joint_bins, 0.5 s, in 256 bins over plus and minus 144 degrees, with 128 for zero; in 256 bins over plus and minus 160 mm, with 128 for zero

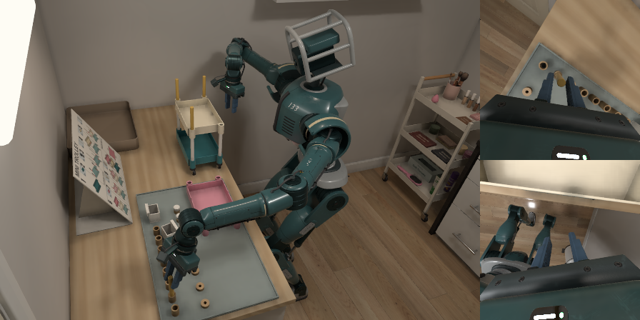R joints 107 58 -82 134 -68 99 49, 302 -197 223, 1 0 -100, 48 -88 0, 34. L joints 94 53 -102 48 -90 66 26, 608 550 104, 29 16 -94, 50 -86 1, 25. Torso joints 344. Base. Camera 604 1201 1049, -20 -76 -61, -98 20 7

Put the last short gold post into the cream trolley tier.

128 128 128 128 128 128 128 79 128 128 128 128 128 128 128 0 128 128 128 128
